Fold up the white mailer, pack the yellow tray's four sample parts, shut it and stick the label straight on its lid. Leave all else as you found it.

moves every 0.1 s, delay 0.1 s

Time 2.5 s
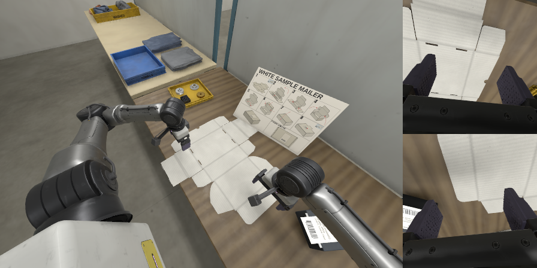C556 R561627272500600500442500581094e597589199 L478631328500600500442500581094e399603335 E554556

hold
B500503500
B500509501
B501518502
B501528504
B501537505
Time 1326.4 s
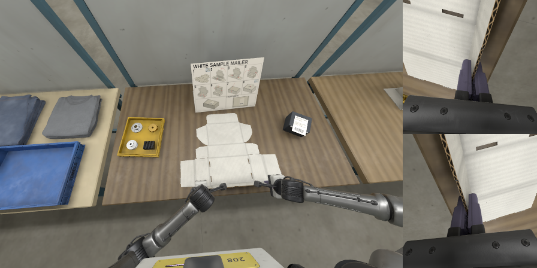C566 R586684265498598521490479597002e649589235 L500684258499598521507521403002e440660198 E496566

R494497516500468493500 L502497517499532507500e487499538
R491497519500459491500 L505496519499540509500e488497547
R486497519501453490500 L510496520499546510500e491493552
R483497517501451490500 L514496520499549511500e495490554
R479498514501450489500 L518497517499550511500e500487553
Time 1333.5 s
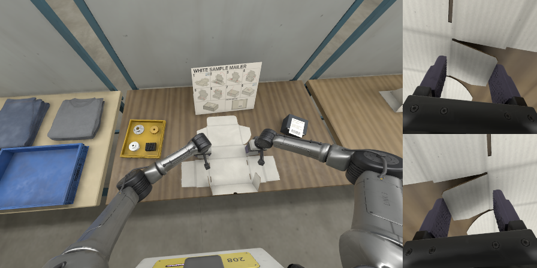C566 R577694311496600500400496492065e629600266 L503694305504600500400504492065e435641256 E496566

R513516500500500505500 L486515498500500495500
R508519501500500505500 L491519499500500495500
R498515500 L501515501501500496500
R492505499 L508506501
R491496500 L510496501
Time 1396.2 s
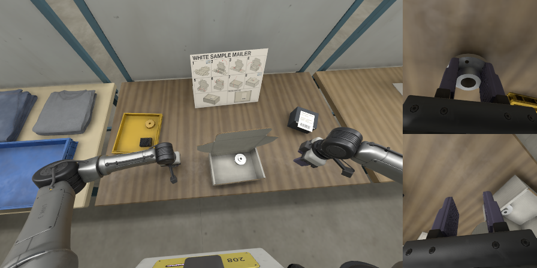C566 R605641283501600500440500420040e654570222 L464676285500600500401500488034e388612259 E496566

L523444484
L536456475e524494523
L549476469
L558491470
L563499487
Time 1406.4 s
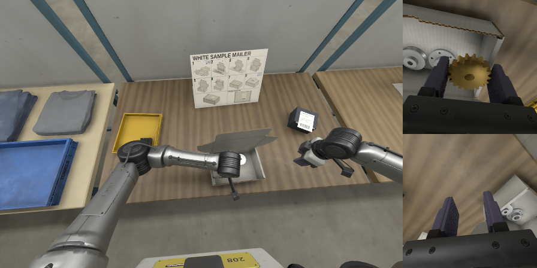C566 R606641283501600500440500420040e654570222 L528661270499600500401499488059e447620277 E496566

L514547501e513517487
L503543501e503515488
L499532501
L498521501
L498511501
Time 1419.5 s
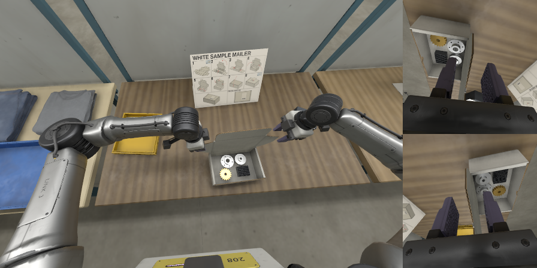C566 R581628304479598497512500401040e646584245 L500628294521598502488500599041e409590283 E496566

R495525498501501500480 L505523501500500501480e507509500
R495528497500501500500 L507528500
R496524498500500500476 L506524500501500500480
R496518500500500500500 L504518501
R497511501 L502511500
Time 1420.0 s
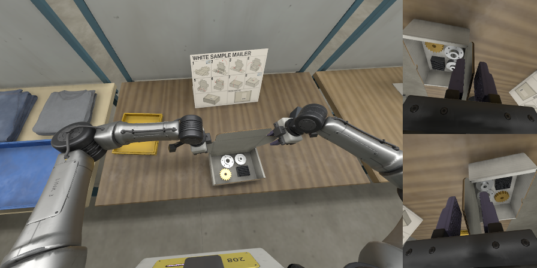C566 R579641303479598498512500401022e645589245 L503641294520598503488500599016e412596282 E496566

R499505500 L501505500
hold
hold
R500500500500500500484 L500500500500500500484
hold
hold
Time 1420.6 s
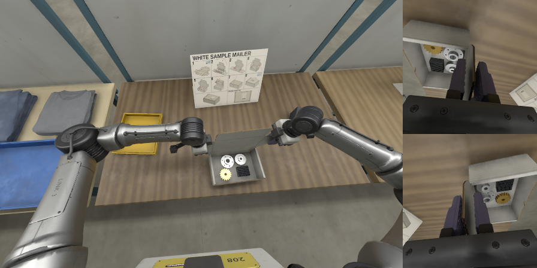C566 R579642303479598498511500401016e644589245 L503642294520598503488499599016e412596282 E496566

hold
hold
hold
hold
hold
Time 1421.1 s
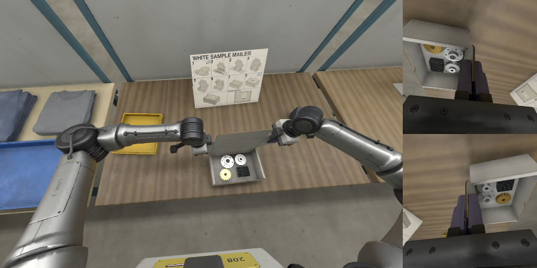C566 R579642303479598498511500401002e644589245 L503642294520598503488500599002e412596282 E496566

R500500496499511500500 L500500497499488500500
R499500492498525499500 L502500493498475500500
R497500487499537499500 L505500488499463500500
R495500484499544499500 L508500485499456501500
R492500483499549499500 L512500485499451501500
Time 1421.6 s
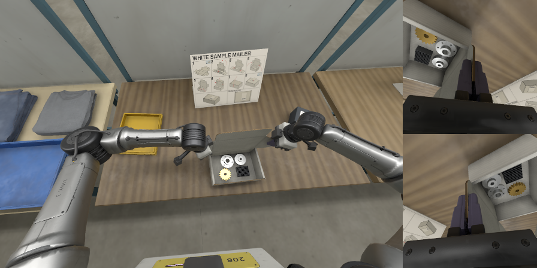C566 R578642298481598507462499408002e647588240 L504642290517598511441501581002e415602281 E496566

R489500485499551499500 L515500487499450501500
R487500488499551499500e496507506 L518500490499449501500e535517501
R485500491499550499500 L519500493499450502500e537508505
R484500494499549499500 L519500497499452502500e535490511
R484500497499546499500 L518500500500454501500e532474516
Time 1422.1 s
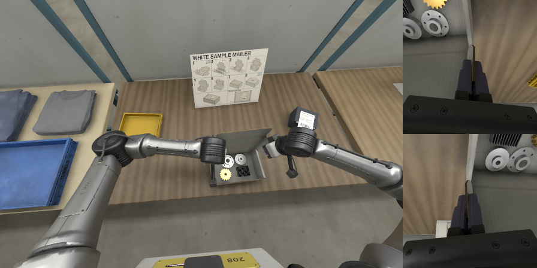C566 R570642292495598519403500477002e644593244 L513642285500598519400500500002e432606283 E496566

R486500500500539499500 L515500502500461501500e527471515
R489500501500531499500 L511500503500469501500e521479510
R494500501500519500500 L507500502500482501500e512488505
R499500501500504500518 L502500500500497501518
R506500500500486500500 L495500498500514500500
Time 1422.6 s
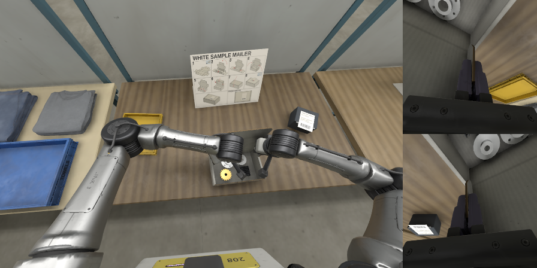C566 R565642292505598519402501522002e638600250 L518642286491598516410499456002e441597288 E496566

R511500499500472501528 L490500496500528500528
R515497500500463501500 L486496496500537500500
R516491501500459501534 L484491497500541499534e471479503
R516481501500461501500 L484482499500539499500e471474503
R515474501500468501522 L484474499500532499522
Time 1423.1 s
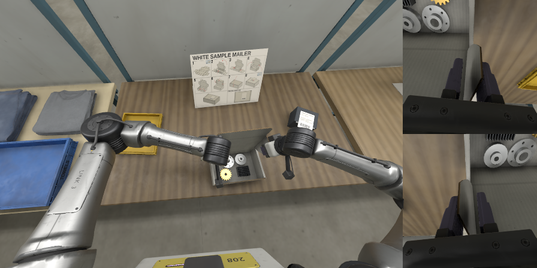C566 R573638292491598517409499458033e646589241 L511638285504598518402501520033e428588289 E496566

R518473502498485506500 L483472498499515494500
R520477503494502511508 L480477498497498488508
R522489506490515515500 L477490501494485483500
R521501510488523518500 L476502505491477481500
R521507512486527519500 L476507507490473479500
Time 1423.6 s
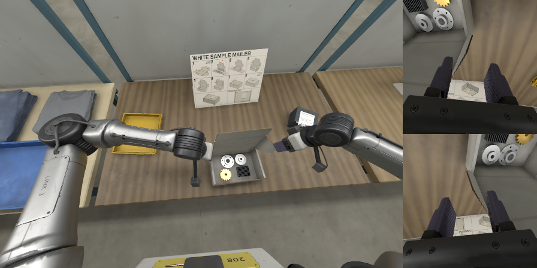C566 R583629295470595507410474465050e652577231 L500629285527595513404525513050e406589282 E496566

R521509512486526518500 L478510507491473479500
R515520511489522515500 L483520507493478483500
R506529508492516511500 L492529507494484488500
R489524504495509505500 L509524507496491493500e503519493
R476511501498503501500 L524512506e520510509
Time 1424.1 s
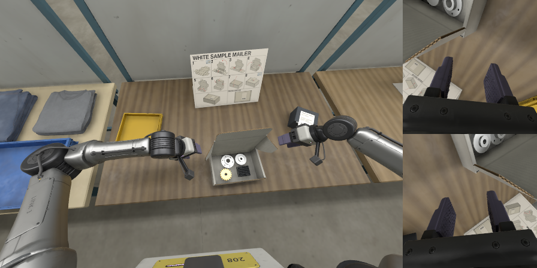C566 R588639299450586504414450504050e652579230 L494639289547587515417549476050e392603268 E496566

R471503500 L530503506
R474500499 L527500505499500500500
R479500499499500500500 L520500504
R484500499 L514500503
R491501496502500500500 L509501498502500500500
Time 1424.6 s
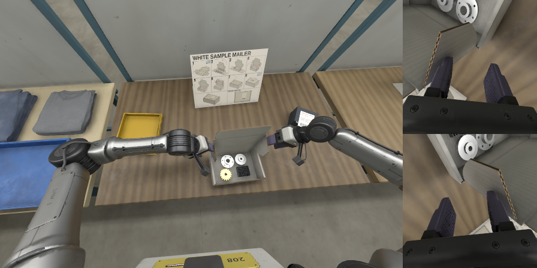C566 R575640299450587503414450505049e649585235 L507640291548587514417550475049e404606274 E496566

R497502490505500500500 L505502490505500501500
R500505482507500501500 L505504483507500501500
R501508478509499502500 L505507478509501501500
R501512475510499501500 L505511476510501501500
R500515475511499501500 L505515475511501501500e507517494
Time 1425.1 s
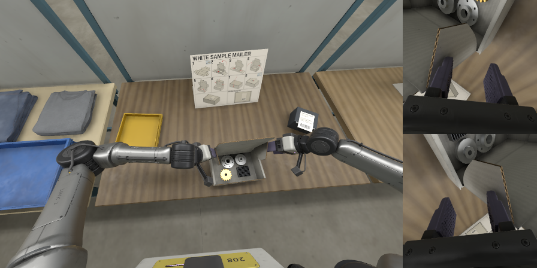C566 R576643291449584516414448498049e653578227 L508642283546585527416552482049e405611272 E496566

R500518476511499501500 L505519476511501502500e508519493
R500520478511499501500 L505521478511501502500e510521491
R500522480512499501500 L504523481511501502500e509522488
R500523483512500501500 L504524484511501502500e508522487
R499522487510500501500 L503524488510500502500e507520488
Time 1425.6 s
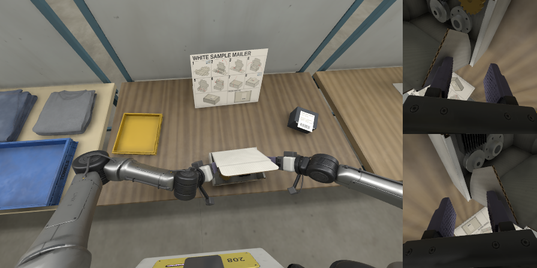C566 R577653281447577535416448487049e654572220 L509652273544577545415552494049e409621266 E496566

R499521490509499501500 L503523491509500502500e506517489
R499518493508499500500 L502519494508501502500
R498514495506499500500 L502515496506501501500
R500508497 L500509498
R502501499 L497501499
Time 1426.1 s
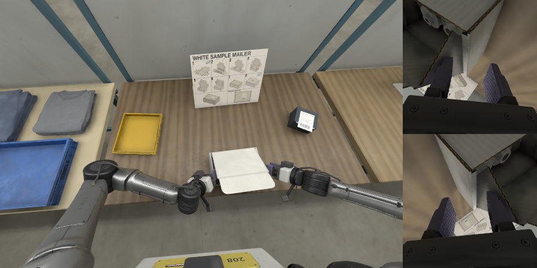C566 R577661277446572544416449480049e654576220 L510661269543572555414552500050e410628261 E496566

R506495502497500500500 L493494501497500500500
R509490504495500499500 L490490502495500500500
R512488505494500499500 L488488503494500500500
R515489506494500499500 L483489503494500500500e482484503
R520490507495500499500 L479490502495500500500e476482501
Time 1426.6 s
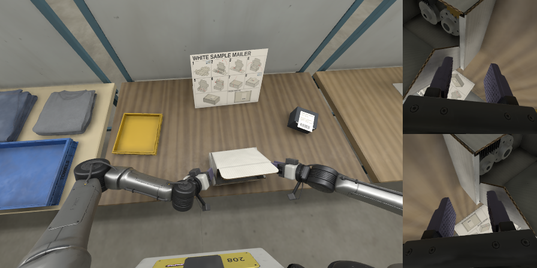C566 R583656279447576538416449484050e655570219 L504656270544576548414552496050e403623262 E496566

R518491506496500500500 L480491502496500499500e478485498
R510495503 L489495501
R503499501 L497499500499500500500
hold
hold
